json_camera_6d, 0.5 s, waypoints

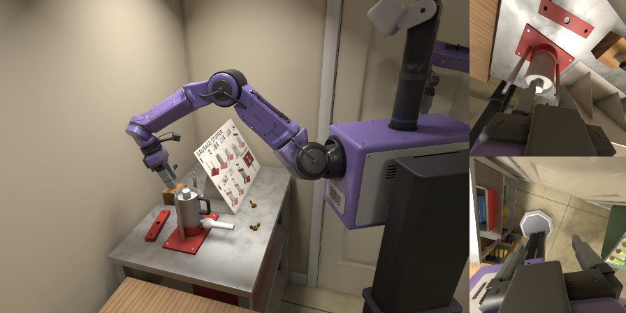R 623 -153 1022, 6 90 44, 99 -11 10, 94. L -223 83 1014, 39 82 42, -8 -42 90, 45. Base. Camera 722, -6 -90 -43
{"right": {"position": [0.623, -0.153, 1.022], "rotation": [-0.140, -0.425, 0.894, 0.988, -0.113, 0.101], "gripper": 0.094}, "left": {"position": [-0.223, 0.083, 1.014], "rotation": [-0.918, 0.384, 0.097, -0.080, -0.420, 0.904], "gripper": 0.045}, "base": [0.000, 0.000, 0.000]}

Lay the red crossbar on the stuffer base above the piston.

{"right": {"position": [0.624, -0.153, 1.022], "rotation": [-0.140, -0.426, 0.894, 0.988, -0.113, 0.101], "gripper": 0.094}, "left": {"position": [-0.269, 0.105, 1.038], "rotation": [-0.666, 0.490, -0.562, -0.726, -0.252, 0.640], "gripper": 0.066}, "base": [0.000, 0.000, 0.000]}
